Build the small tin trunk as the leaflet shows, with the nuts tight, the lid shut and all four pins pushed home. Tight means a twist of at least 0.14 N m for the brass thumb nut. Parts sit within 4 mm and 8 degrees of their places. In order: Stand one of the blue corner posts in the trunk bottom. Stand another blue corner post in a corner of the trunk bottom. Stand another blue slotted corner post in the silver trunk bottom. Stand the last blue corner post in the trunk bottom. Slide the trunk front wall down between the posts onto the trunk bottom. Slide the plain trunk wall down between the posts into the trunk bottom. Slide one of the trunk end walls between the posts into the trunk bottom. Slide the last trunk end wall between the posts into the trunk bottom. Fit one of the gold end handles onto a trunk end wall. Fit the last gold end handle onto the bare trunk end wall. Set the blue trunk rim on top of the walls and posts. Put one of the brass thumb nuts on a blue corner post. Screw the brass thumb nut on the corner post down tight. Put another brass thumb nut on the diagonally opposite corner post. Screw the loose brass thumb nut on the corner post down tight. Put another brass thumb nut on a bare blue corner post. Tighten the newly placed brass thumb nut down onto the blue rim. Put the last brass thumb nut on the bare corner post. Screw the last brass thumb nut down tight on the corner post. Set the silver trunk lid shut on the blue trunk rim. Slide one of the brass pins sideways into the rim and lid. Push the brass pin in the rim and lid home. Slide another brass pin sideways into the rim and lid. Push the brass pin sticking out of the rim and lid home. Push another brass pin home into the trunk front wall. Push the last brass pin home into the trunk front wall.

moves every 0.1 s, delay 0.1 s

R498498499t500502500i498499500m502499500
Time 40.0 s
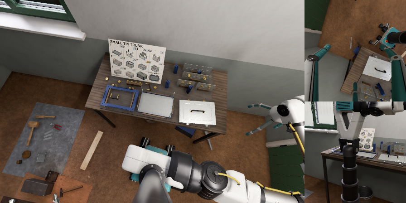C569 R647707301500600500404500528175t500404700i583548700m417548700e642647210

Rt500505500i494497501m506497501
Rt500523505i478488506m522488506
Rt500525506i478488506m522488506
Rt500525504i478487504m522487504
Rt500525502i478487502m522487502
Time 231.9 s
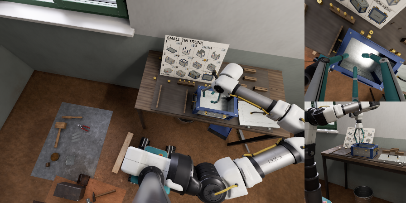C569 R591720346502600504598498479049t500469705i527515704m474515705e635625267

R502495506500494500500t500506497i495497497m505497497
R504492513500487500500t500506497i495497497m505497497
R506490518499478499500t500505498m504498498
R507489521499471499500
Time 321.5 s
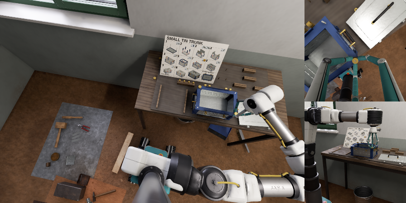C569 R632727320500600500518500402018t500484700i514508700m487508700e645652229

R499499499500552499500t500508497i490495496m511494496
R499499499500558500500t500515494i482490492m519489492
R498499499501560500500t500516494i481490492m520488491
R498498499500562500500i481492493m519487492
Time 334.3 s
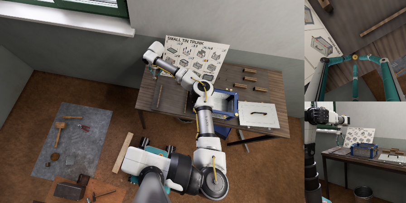C569 R505749401500600500406500467029t500479699i518511699m482510699e558663326

hold
hold
R499510499
R499520499
R499525499
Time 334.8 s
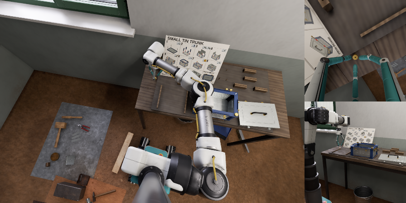C569 R505751401500600500406500467029t500479699i518511699m482510699e558664326

R499521499
R499513499
hold
hold
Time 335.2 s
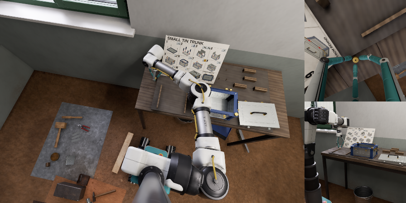C569 R505756402501600501406501467028t500481698i518511699m482510699e557668327

Rt500498502
Rt500497502
R497506498t500497503
R497497498t500496503
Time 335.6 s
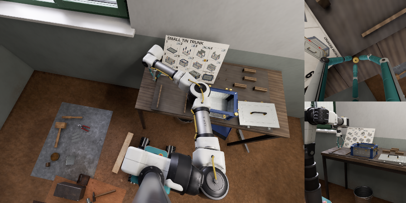C569 R505756402501600501406501467028t500481698i518511699m482510699e556668327

R497487498499499501500
R499478499499496501500
R500470499500492501500
R500472498500485501500t500502499
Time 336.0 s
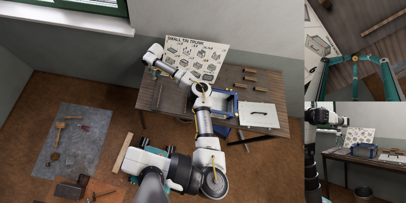C569 R505751401500600500406500465030t500477701i518511699m482510699e557666326

R499480498500480500500e503486501
R499492499500478500500e499494501
R499500500500479500500e496498501
R498508499500483500500
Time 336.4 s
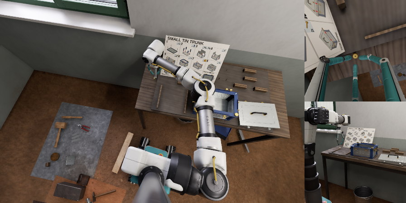C569 R505745401500600500417500444029t500479700i518511699m482510699e559662327

R499511499500487500500
R499509499
hold
R499500499
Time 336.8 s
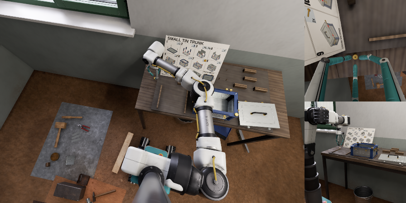C569 R505749401500600500426500433029t500479700i518511699m482510699e559663326

hold
hold
R499510499
R499520499
R499525499
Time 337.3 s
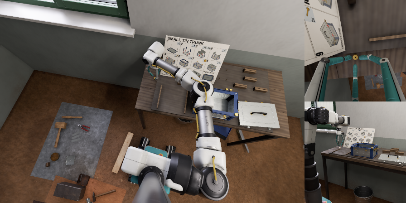C569 R505751401500600500426500433029t500479700i518511699m482510699e559664326

R499521500
R499512499
R499506499
R500502499500500499500t500499500
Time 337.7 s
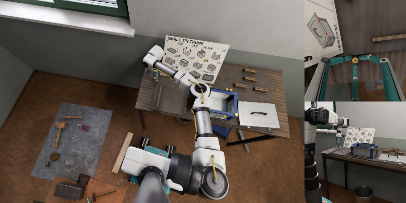C569 R505757401500600500426500433028t500480700i518511699m482510699e557668326

Rt500498500
hold
Rt500502500i499499500m502499500
Rt500504500i497498500m504498500
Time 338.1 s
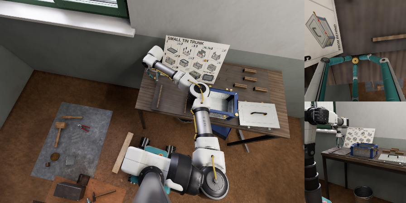C569 R505758401500600500426500433027t500481699i518511699m482510699e556669326

hold
Rt500504500i497498500m503498500
R499498499t500504500i497498500m503498500
Rt500504500m504498500
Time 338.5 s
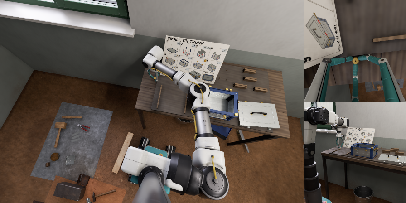C569 R505758401500600500426500433019t500486699i515509699m486508699e556669326

Rt500501500i500499500m501499500
Rt500505498i493496497m507496497
Rt500510496i486492495m513492494
Rt500513495i482490493m517490493
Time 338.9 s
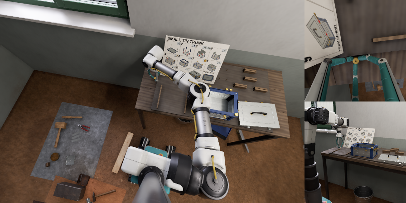C569 R505758401500600500426500433016t500487699i514508699m488507699e556669326

Rm515491494
Rt500511496
hold
Rm515492494
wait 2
R499488499
